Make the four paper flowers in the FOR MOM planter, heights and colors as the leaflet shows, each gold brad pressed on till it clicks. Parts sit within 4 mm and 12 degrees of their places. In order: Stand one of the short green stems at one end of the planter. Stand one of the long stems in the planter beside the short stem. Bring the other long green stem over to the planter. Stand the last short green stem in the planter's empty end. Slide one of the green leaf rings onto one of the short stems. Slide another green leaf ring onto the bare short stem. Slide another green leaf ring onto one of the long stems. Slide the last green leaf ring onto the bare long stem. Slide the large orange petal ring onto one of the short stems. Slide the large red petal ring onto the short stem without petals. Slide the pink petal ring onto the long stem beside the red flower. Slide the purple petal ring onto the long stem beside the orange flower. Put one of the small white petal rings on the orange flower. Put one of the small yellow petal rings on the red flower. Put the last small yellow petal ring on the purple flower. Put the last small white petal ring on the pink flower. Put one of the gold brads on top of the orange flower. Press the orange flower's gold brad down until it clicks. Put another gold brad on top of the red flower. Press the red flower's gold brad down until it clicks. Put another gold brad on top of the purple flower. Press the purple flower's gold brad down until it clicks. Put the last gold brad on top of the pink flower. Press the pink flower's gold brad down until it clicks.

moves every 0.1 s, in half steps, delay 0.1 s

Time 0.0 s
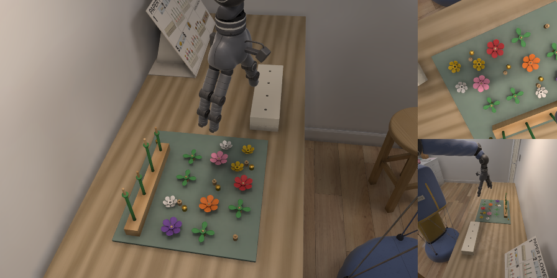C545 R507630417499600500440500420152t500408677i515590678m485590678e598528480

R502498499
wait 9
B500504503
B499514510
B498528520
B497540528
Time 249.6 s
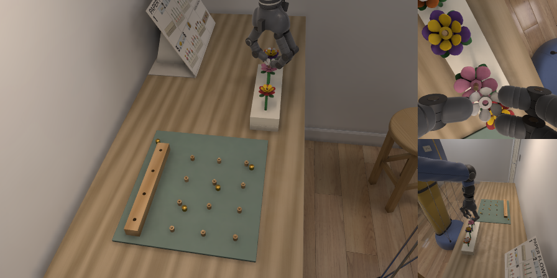C545 R538652486506600498574494434022t500474659i515519661m485519660e618530540

R498494506e500488500
R502500507e504504501
R500500508
R500502506502500501500
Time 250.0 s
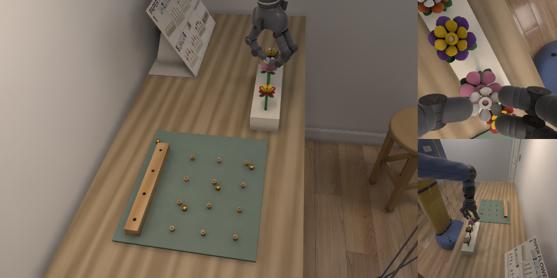C545 R538652488507600499574494433022t500474659i515519661m485519660e616524539

R499502502
R501504498
R501506496
R501508496
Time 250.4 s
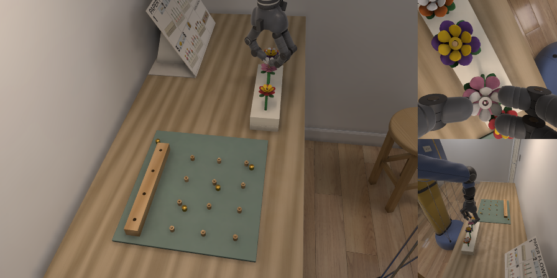C545 R537654489507600500574494433022t500474659i515519661m485519660e616525539

R501508498
R501506498t500503499i500497498
R501506496
R503506497
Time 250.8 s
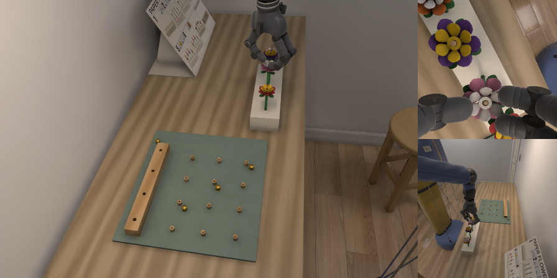C545 R537656489507600500574495433022t500474659i515519661m485519660e615526539

R503506497
hold
hold
hold
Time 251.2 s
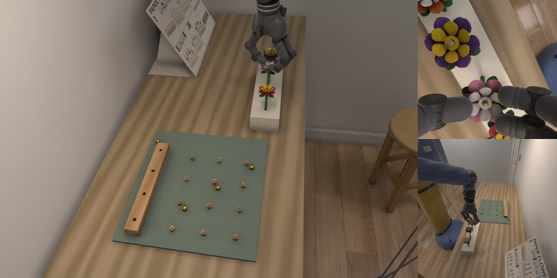C545 R537658489507600500574495433022t500474659i515519660m485518660e615527539

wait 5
Rt500501500i500499500m500499500
Rt500499500i500501500m500501500
Rt500498500i500502500m500502500
Rt500497500i500503500m500503500
Rt500496500i500504500m500505500
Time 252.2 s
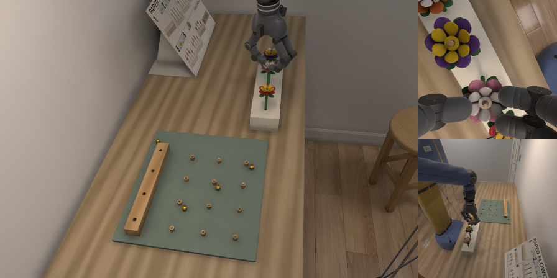C545 R537658489507600500574495433023t500473659i515520660m485519660e615527539

Ri500507500m500507500
Rt500499500
hold
Rm500502500
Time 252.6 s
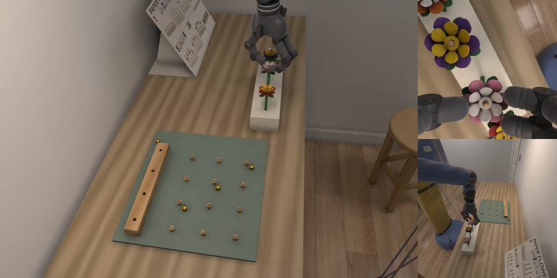C545 R537658489507600500574495433033t500470659i515526660m485526660e615527539

hold
R497486491t500501499
R491474481
R480478456500498500500t500501500
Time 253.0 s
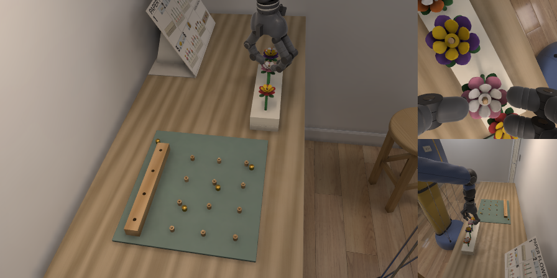C545 R537657489507600500574495433035t500470659i515528660m485527660e615526539

R467498429500492500500
R459520413500488500500e423512471
R457532408499484502500
R458536410501482504500
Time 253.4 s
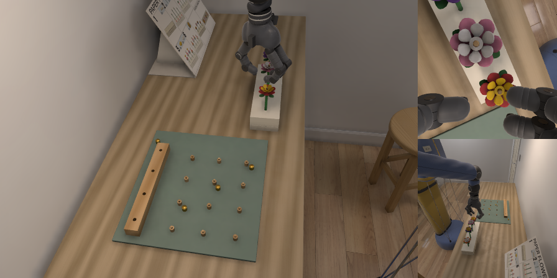C545 R529658473507600500579495439034t500471659i515528660m485527660e602527533

R460536411501480504500
R459534408499478504500e426530455
R459536408499478504500e425526450
R459538408499478504500e426528446
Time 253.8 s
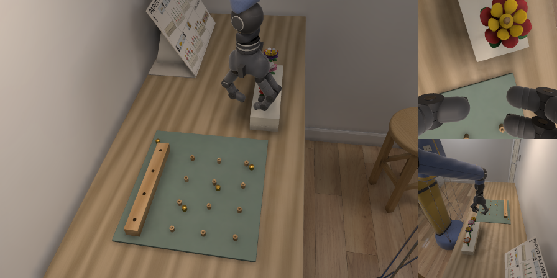C545 R519666453504600501588496452034t500471659i515528660m485527660e584533523

R459538408499478504500e433534446
R456534410499478504500e434530442
R458538410499478504500
R458538410499480504500
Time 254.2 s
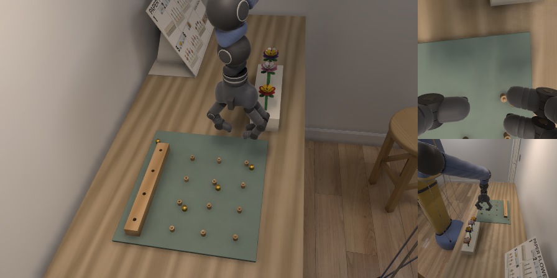C545 R509675433503600501595498468034t500471659i515528660m485527660e567539509

R458536410499482504500
R460536411499484504500
R459536413499488504500e448530430
R466534425499492504500
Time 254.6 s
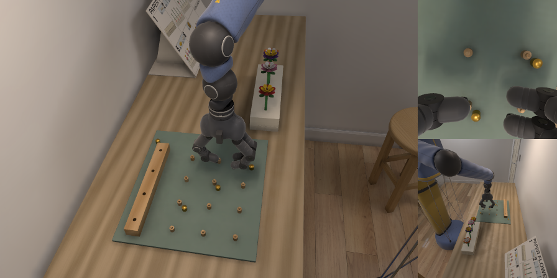C545 R500684413501600500598499481034t500471659i515528660m485527660e553547494

R476530447
R488526471
R498518487
R499508496
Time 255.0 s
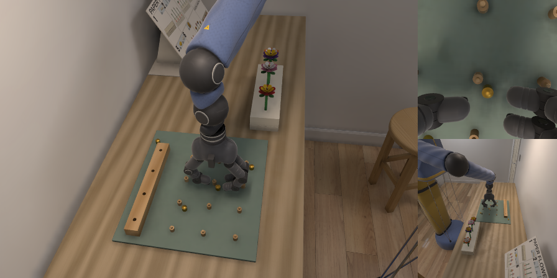C545 R495691403500600500599500484034t500471659i515528660m485527660e546553482

hold
hold
R501500496i500499500m500499500
R504510495t500505500i500495500m500495500
R506522493
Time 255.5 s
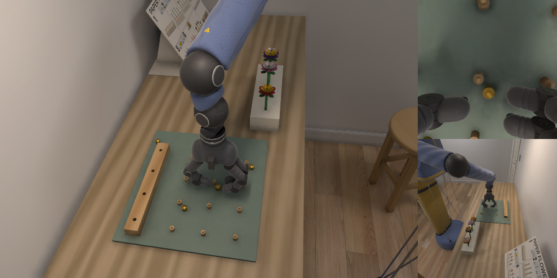C545 R495692403500600500599500483034t500471659i515528660m485527660e546554482

R504524495i500495500m500495500
R503520497t500503500i500495500m500495500
R501510498i500495500m500495500
R501502498t500503500i500495500m500495500
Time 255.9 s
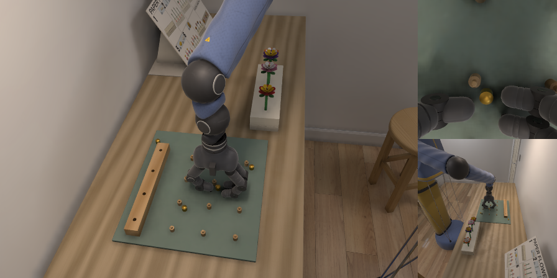C545 R495698402500600500599500483023t500476659i515522660m485522660e546557481

Rt500503500i500495500m500495500
Rt500504500i500495500m500495500
Rt500504500i500495500m500495500
Rt500504499i500495500m500495500
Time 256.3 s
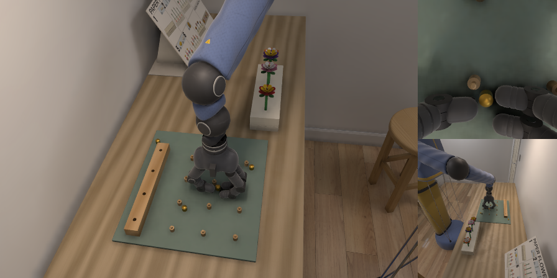C545 R495698403500600500599500483013t500480659i515516660m485516660e546558481

Rt500504499i500495500m500495500
Rt500500499i500499500m500495500
Rt500499500m500495500
Rt500501499i500498499m500500499
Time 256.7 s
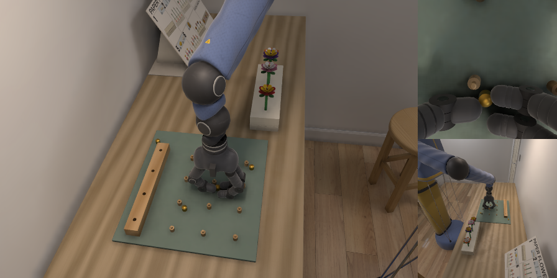C545 R495698403500600500599500483006t500483659i515512661m485511660e546558481

hold
Rt500504499i500497499m500501500
R501490496t500503499
R501482496i500497499
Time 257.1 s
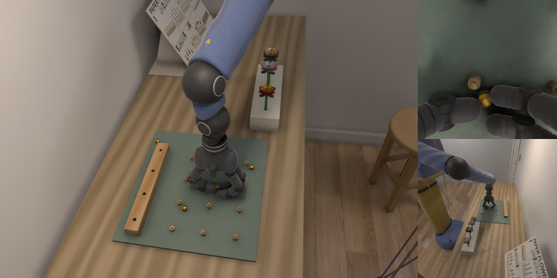C545 R495698403500600500599500483005t500483658i515512661m485509659e546558481

R501474498
R502472499
R502480499
hold
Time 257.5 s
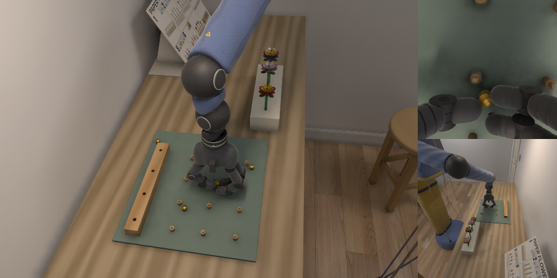C545 R495694403499600500599501483005t500483659i515512661m485509660e546555482

hold
hold
R509486517
R520474539
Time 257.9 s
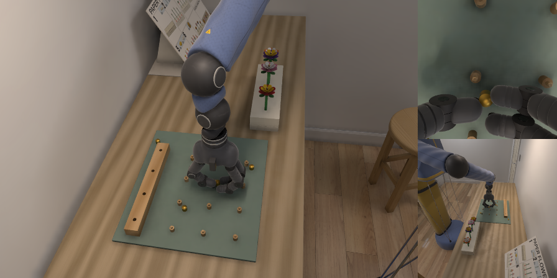C545 R495693403500600500599500483005t500483659i515512661m485509660e546555482

R527462562e535466557
R533456577e543458565
R537452584
R539450585
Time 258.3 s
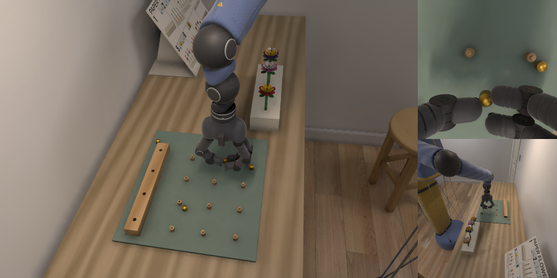C545 R501686416499600500599501483004t500483659i515512661m485509660e553547494

R538450582
R536452582
R537452584e567462562
R537450584e568458558
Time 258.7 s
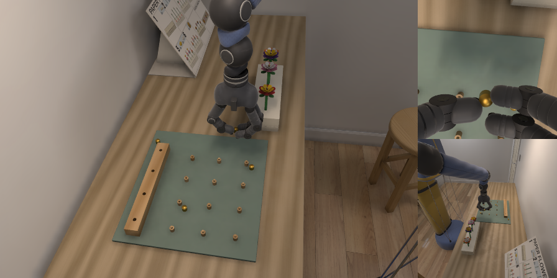C545 R510674438499600500599501483004t500483659i515512661m485509660e568539510

R537452584
R537452584
R537452584e579466551
R539454585e580464547
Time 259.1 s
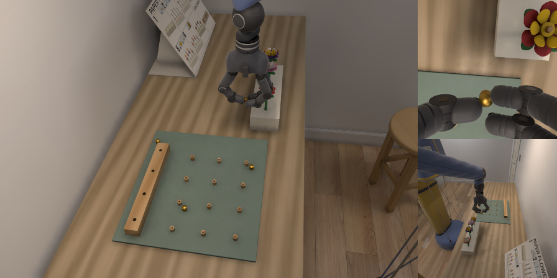C545 R518663457499600500599501483004t500483659i515512661m485509660e585530524

R539458587501500498500e581470543
R539462587e580476539
R540464589
R539468591
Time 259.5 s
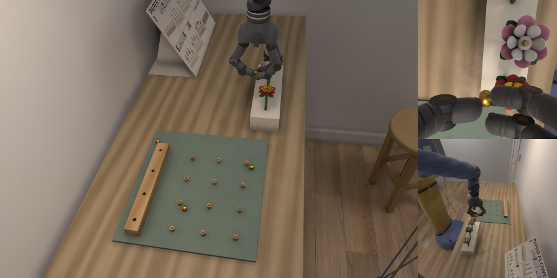C545 R526656475499600499599500483004t500483659i515512661m485509660e603523534

R539476591
R541482592501500498500e577490523
R541488592
R541498592
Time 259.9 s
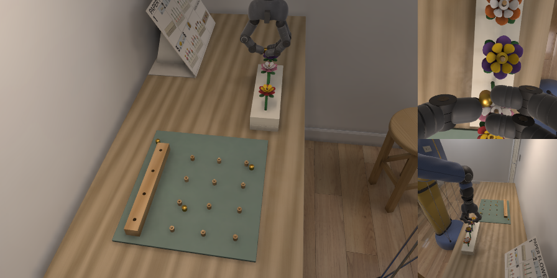C545 R535651496500600499599500484004t500483659i515512661m485509660e622520541

R539516587
R536534576e548518512
R524542551e524518505
R513542527e504520501
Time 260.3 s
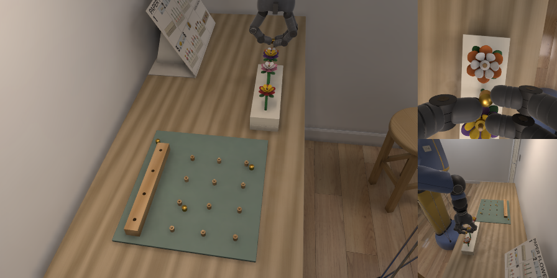C545 R544655518500600499599499483004t500483659i515512661m485509660e636522544

R504530507e501518502
R501512498e499506502
R502506494e498506499
Re500506500
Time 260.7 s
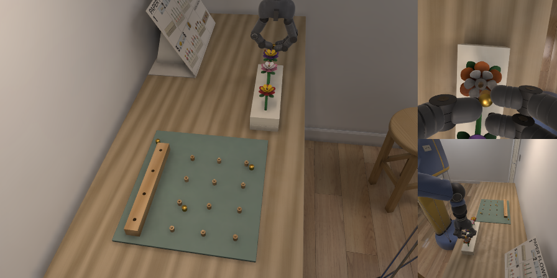C545 R545662520501600499599499484004t500483659i515512661m485509660e637525544

hold
hold
hold
hold
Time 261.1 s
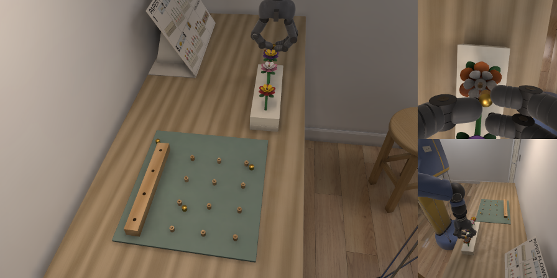C545 R545662520500600499599500483004t500483659i515512661m485509660e637525544

hold
R499496496
hold
R501496496
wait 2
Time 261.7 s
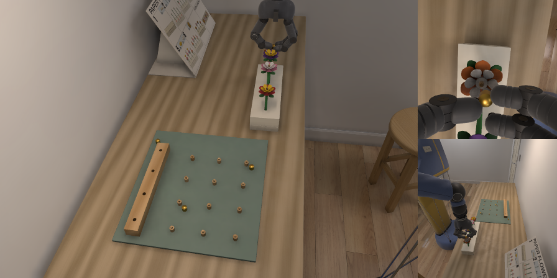C545 R545662520500600499599499484004t500483659i515512661m485509660e636525544

R500496500
R499498504
R496500505t500502500i500496498
R496500505
R499502504501500498500
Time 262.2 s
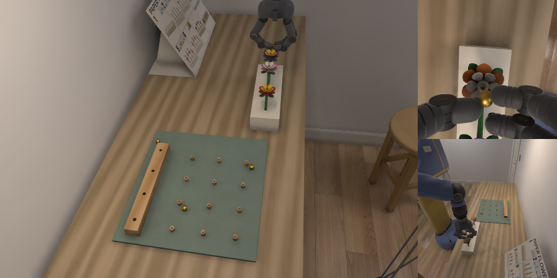C545 R544662521500600499599499484004t500483659i515512661m485509660e636525544

R499504502
R500504500
R501504498
R501506496
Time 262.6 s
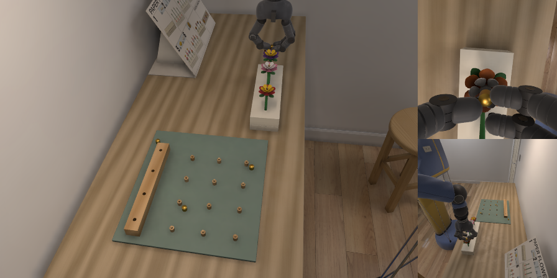C545 R544663522501600499599499484004t500483659i515512660m485509660e635526544

R501506496
R501506496
R501506498
R501496498
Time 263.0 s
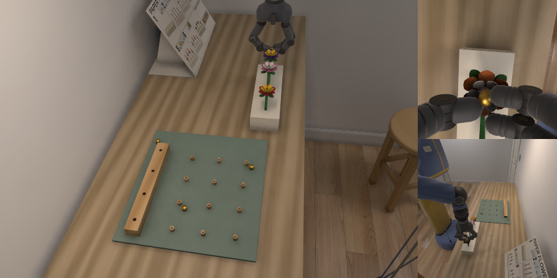C545 R544665522501600499599499484004t500483659i515512660m485509660e634527544

R503496497
hold
hold
hold
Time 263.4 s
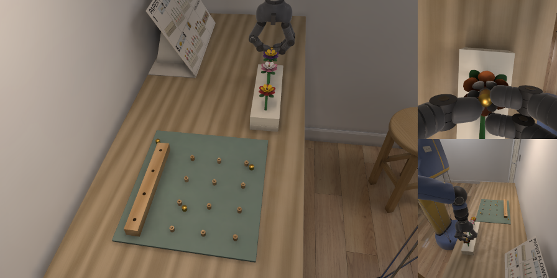C545 R544666522501600500599499484004t500483659i515512660m485509660e634527544

hold
Ri500497499
R501496498t500501500i500499500
Rt500499500i500501500
Rt500498500i500502500m500502500
Rt500496500i500503500m500504500
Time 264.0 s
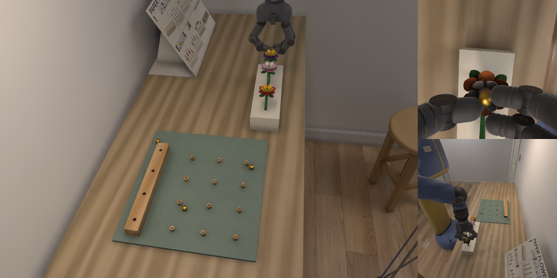C545 R544665522501600500599499484005t500483659i515512661m485509660e634527544

Rt500495500i500504500m500505500
Rt500494500i500507500m500508500
Rm500507500
Ri500506500
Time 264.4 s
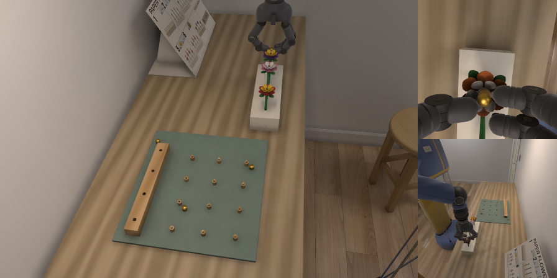C545 R544665522501600500599499484012t500479659i515515660m485513660e634527544

Rt500499500
hold
R503494497i500501500
R503490497t500502500
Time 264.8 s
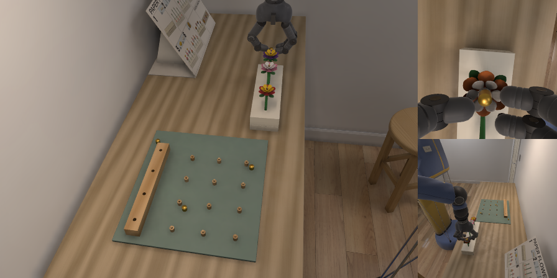C545 R544665522501600500599499484022t500476659i515521660m485519660e634527544

R501486498t500504499i500499500m500499500
R502482499
R509482498t500501500i500499500m500500501
R517488499501500502500t500501500i500499500m500499500
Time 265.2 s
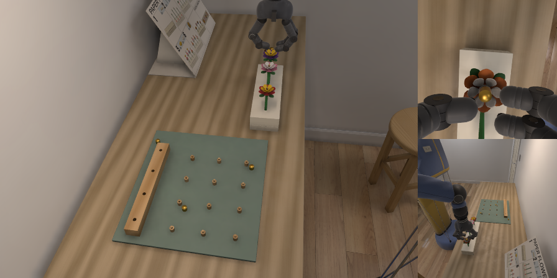C545 R544663522501600500599499484018t500479658i515521660m485518660e636526544

R521494500t500499500m500501500
R522498503t500501500i500498500
R514502502
R506506500
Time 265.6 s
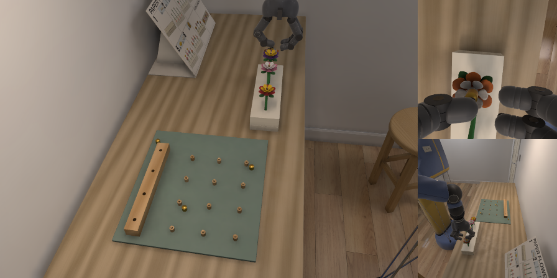C545 R548662523500600500599500484018t500479658i515520660m485519660e641526545

R501510496
R499512496t500499500
R499514498t500498502
R501518498
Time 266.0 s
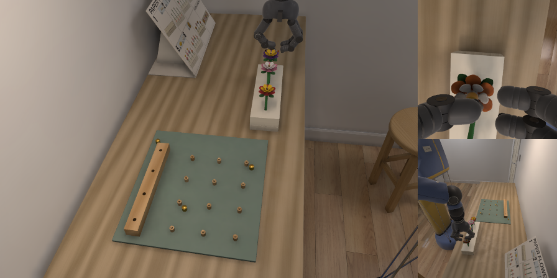C545 R548664523500600500599500484014t500483655i515519660m485519660e641527545

R502516499t500496504
R504514499
R506508500t500494506
R507500498t500492508
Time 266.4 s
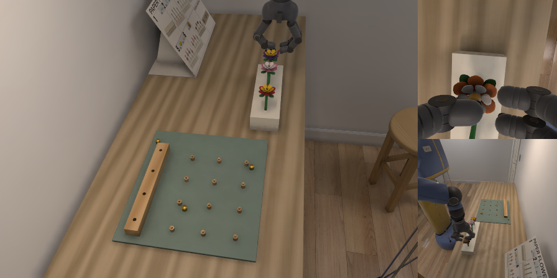C545 R548665523499600500599501484012t500484653i515519660m485519660e640527545

R507488498t500492509
R507478496t500493508
R506482495t500494506
R501488496t500499501
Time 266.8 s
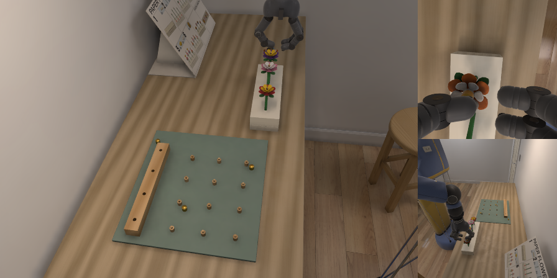C545 R549662523500600500599500484020t500476662i515519660m485519660e642527545

R501494496t500503497
Rt500504496
hold
hold
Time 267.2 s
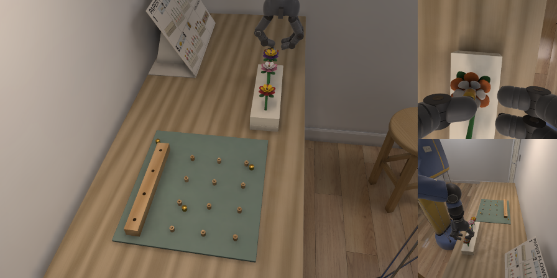C545 R549661523500600500599500484018t500479659i515519660m485519660e642526545

Rt500501499
R502496499
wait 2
R497482482t500497500i500503500m500503500e498490501
R493464462t500495500i500505500m500505500e490484497
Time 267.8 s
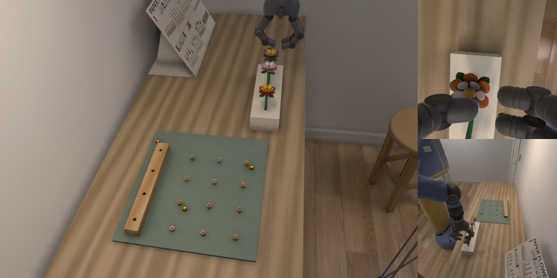C545 R549661523500600500599500484017t500479658i515519660m485519660e642526545

R483456438500498500500e475486494
R479458418500496500500e466488494
R474460406500496500500e452482492
R474474400500494500500e441488488
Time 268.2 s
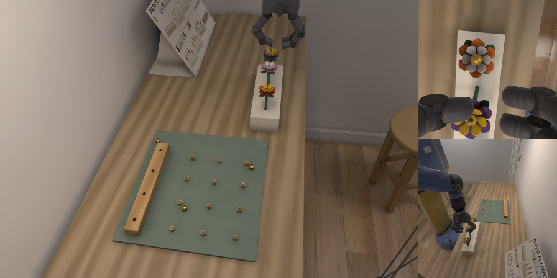C545 R545653511499600500599501485026t500475658i515523660m485524660e638522544

R474484400500494500500e438496485
R474488398498492499500e432500482
R474494398498492499500e427502478
R474498398500492500500e422506474
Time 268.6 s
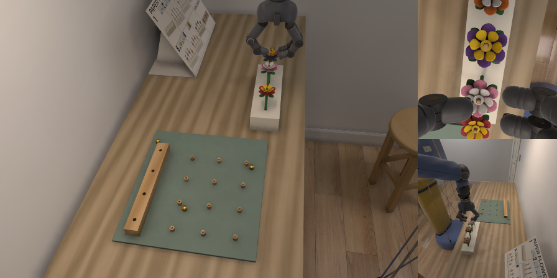C545 R539650489500600500599500490027t500475658i515524660m485524660e623520541

R474506400500492500500e421508472
R474514400498492499500e418512467
R475522403498492499500e421518466
R476530405500492500500
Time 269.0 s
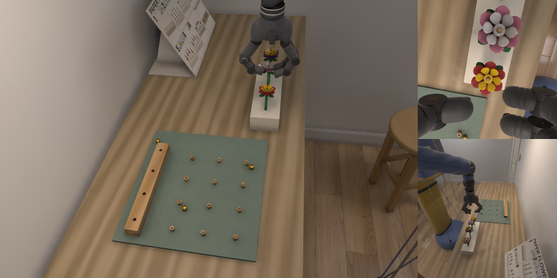C545 R533651467500600500600500496027t500475658i515524660m485524660e603521534

R478540408499492502500
R478548412499492502500
R481556419498492499500e430542456
R479562423498492499500
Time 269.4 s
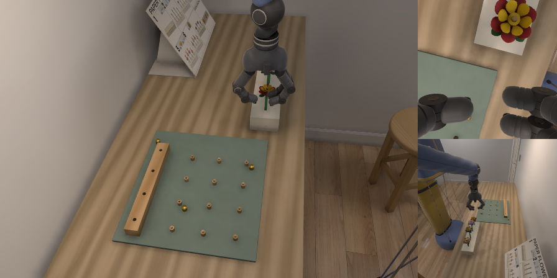C545 R528661447500600501600500502027t500475658i515524660m485524660e585528524

R480568427499494502500
R485572431499494502500
R487576438499494502500
R488574444
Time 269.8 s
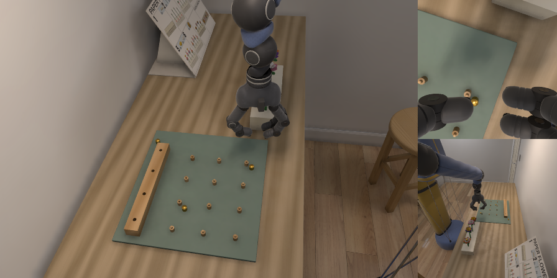C545 R523676431501600500600499508027t500475658i515524660m485524660e570539512

R490558455e472548467
R493540469e480528475
R496524480e489516486
R499512489e499516496
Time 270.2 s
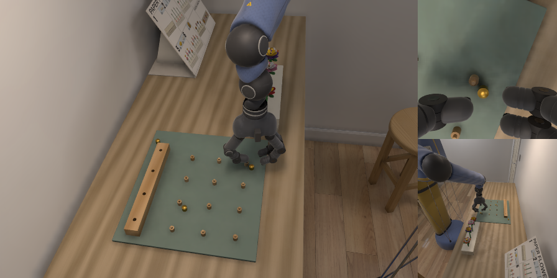C545 R521690421501600500600499509027t500475658i515524660m485524660e562549503

R500504494e502508501
Re503504503
hold
hold
